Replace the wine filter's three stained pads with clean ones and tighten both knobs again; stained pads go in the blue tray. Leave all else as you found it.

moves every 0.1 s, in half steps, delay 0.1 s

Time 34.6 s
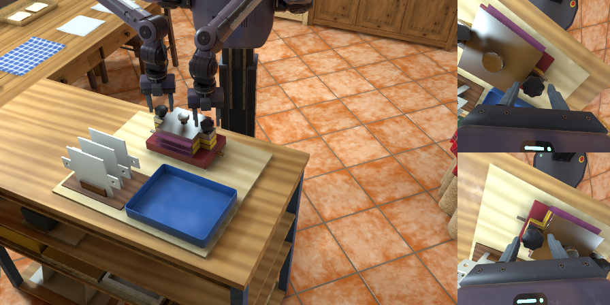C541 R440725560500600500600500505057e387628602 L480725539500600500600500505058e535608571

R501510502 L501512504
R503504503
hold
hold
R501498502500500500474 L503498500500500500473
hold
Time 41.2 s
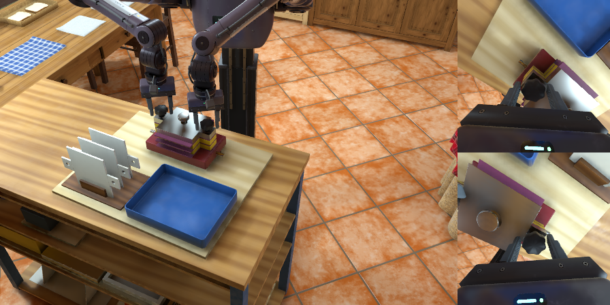C541 R440727560500600500400500507054e384635602 L480727539500600500400500507054e540615565

R504498502500610500500e502504496 L501498502500610500500e497506497
R503498500500610500500e506490495 L501498502500610500500e496502501
R501498502500608500500 L503500500500608500500e496500501
R503498503501608502500 L504500502500608500500e497502500
R503498503501610502500 L503498503501610502500e499502498
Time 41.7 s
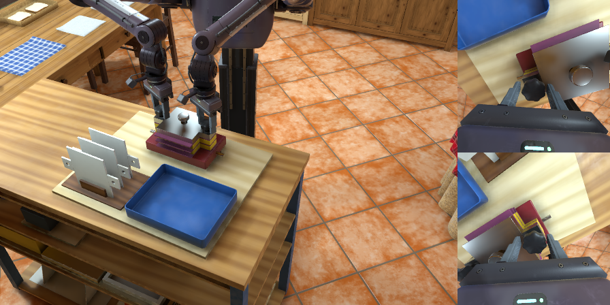C541 R440727560501600500456500590054e384635602 L480727539501600500456500590054e539615565

R501500502500610500500 L501498502501610502500e500506497
R501500502500610500500e503492497 L503498500500608500500e499506498
R503498503500608500500 L501498502500608500500e497502500
R504496502498608501500 L503498503500610500500e497502500
R503498503500610500500 L503500503498610501500e499504498
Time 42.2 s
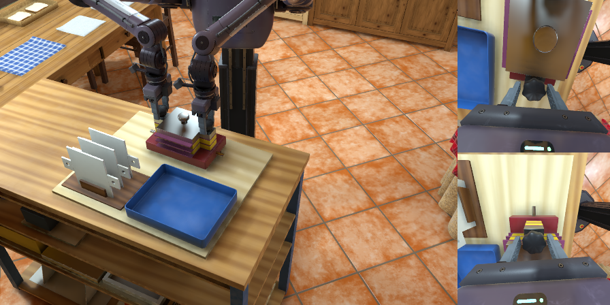C541 R440727560500600500555500583054e384635602 L480727539500600500555500583054e540615565

R501500502500608500500 L503500503500608500500e494498502
R501498502500600500500 L503498500500600500500
R501498502500588500500 L501498502500586500500
R503498503500552500500e503498497 L503498503500552500500
R503498503500516500500
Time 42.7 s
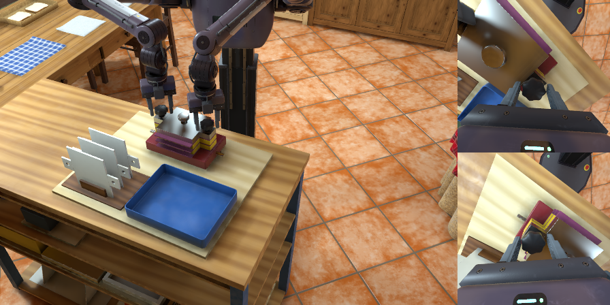C541 R440727560500600500600500508054e384636602 L480727539500600500600500508054e537612568

R504498502500502500500 L504498502500502500500
R503500500500500500477 L503498500500500500477
L501500502
hold
R503498503
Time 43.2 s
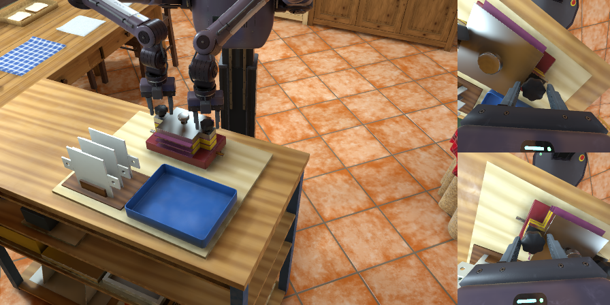C541 R440727560500600500600500505054e384636602 L480727539500600500600500505049e537612568

hold
hold
R505498503500492500500 L503498503500492500500
R505498503500454500500e507480497 L503498503500454500500
R505498503500412500500 L503498503500412500500
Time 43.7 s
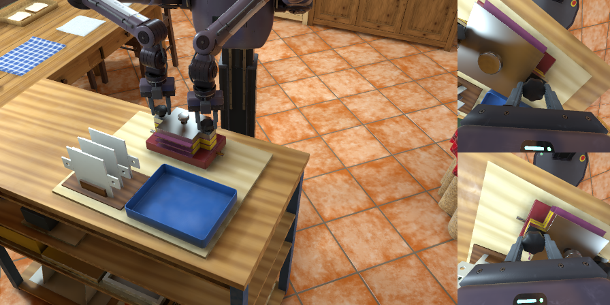C541 R440727560500600500599500512042e385634602 L480727539500600500599500512042e538613567

R505496503500394500500e507482497 L503498503500394500500
R504496502500390500500 L503498503500390500500
R503496503500388500500 L503498503500390500500
R503496503500390500500 L501498502500390500500
R503496503500390500500 L501498502500390500500
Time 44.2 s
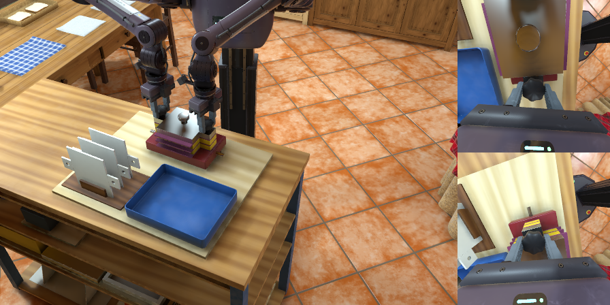C541 R440727560500600500543500590042e385632602 L480727539500600500543500590042e544621561

R504496502500390500500 L501498502500390500500
R503496500500390500500e507486497 L501498502500392500500
R503496500500390500500 L501498502500392500500
R503496500500390500500 L501498502500390500500
R503496500500392500500e507488497 L501498502500390500500e502526490
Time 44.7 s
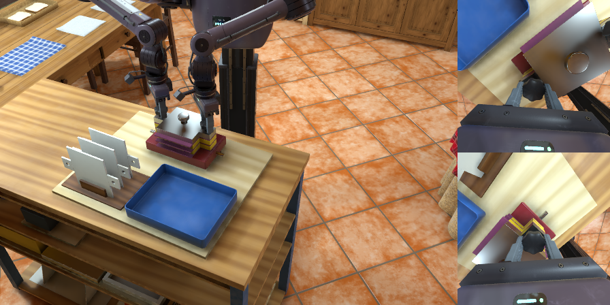C541 R440727560500600500444500583042e386629602 L480727539500600500444500583042e548630556

R503496500500392500500 L501498502500392500500
R503496500500390500500 L503498500500392500500e496508498
R503496500500390500500 L503498500500390500500e494502499
R504496499500390500500 L503498500500390500500e494502499
R504496499500390500500e499508496 L503498500500390500500e493498501
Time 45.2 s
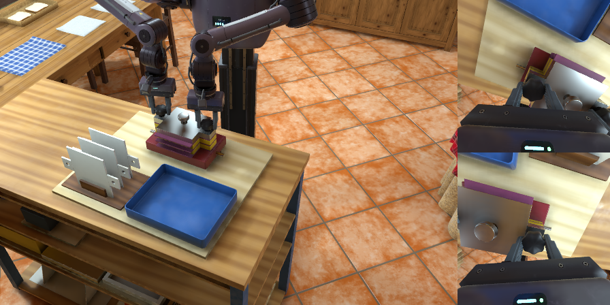C541 R440727560500600500400500493042e388626602 L480727539500600500400500493042e549632555

R504496499500390500500 L503498500500390500500e493502501
R504496499500392500500 L503498500502392499500e491500502
R506496501500392500500 L503498500502392499500e491500502
R506496501500390500500e499508496 L503498500502390499500e493500501
R506496501500390500500 L504498502502390499500e494504499
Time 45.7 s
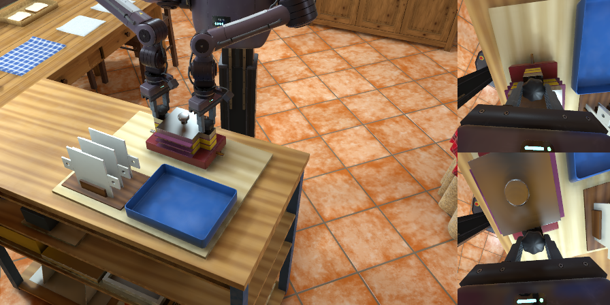C541 R439727560500600500456500410042e387627602 L480727539500600500456500410042e549632555

R506496501500390500500 L504498502502390499500e493502501
R506496501500392500500 L504498502502392499500e493502501
R507496502500398500500e503498497 L504498502500400500500e494502499
R507496502500412500512 L504498502501414502512e496500501
R507498502500448500500 L504498502501448502500
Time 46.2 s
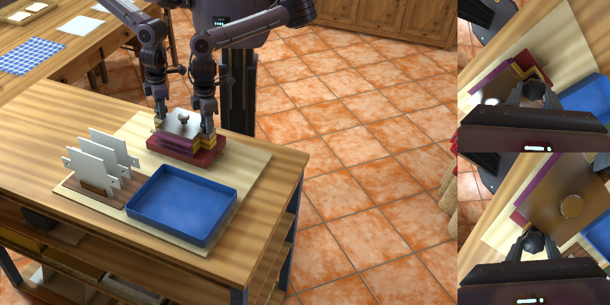C541 R439727560500600500551500414042e388626602 L480727539500600499551500414042e549632555

R507498502500482500500 L504498502500482500500
hold
hold
R500498503
hold
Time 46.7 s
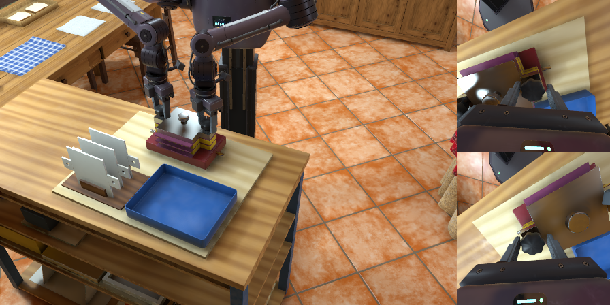C541 R440726560500600500564500423054e388626602 L480726539500600500564500423054e548632555

hold
hold
hold
R504498502500546500500 L503498503501546502500
R503498503500594500500 L503498503500592500500e489476509
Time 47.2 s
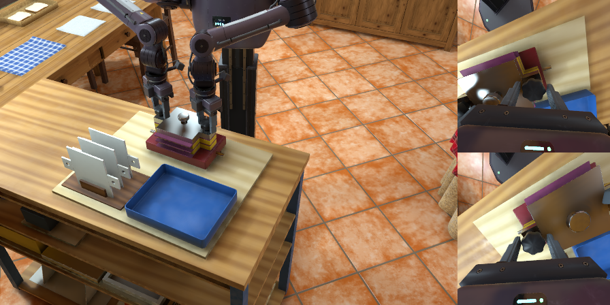C541 R440726560500600500560500420054e388626602 L480726539500600500560500420054e548632556

R501498502500608500500 L501498502500608500500
R500498503500608500500e499510496 L503498503500610500500e484470513
R501498502500610500500 L503500503500610500500
R504500502500610500500 L503498503500608500500e483470517
R504500502498608501500 L501498502500608500500
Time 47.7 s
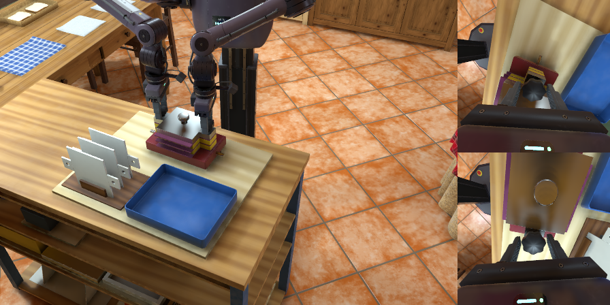C541 R440726560500600500462500408054e386630602 L480727539500600500462500408054e545623559

R503498503500610500500e500508497 L503498500500610500500
R501496502500610500500 L503498503501610502500
R501498502500608500500 L503498503500608503500e481472521
R503500503500608500500 L503498503498608501500
R503498503500610500500e499508496 L504498502500608500500e486488511
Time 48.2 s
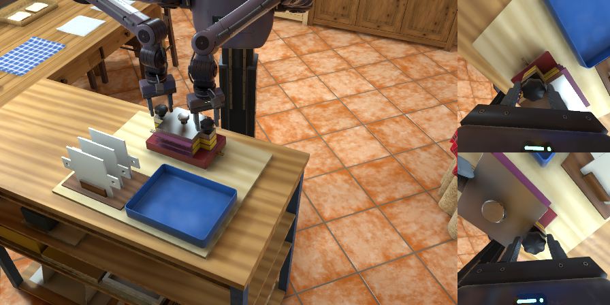C541 R440726560501600500401501486054e385633602 L480726539500600500401500486054e540614565

R501498502500610500500 L501498502500610500500e496504498
R503498500500610500500 L503500500500610500500e501508494
R504498502501610502500 L503500500500608500500e499508496
R504498502501608502500 L503498500501608502500e497502500
R503500503500608500500 L503498503501610502500e497500503
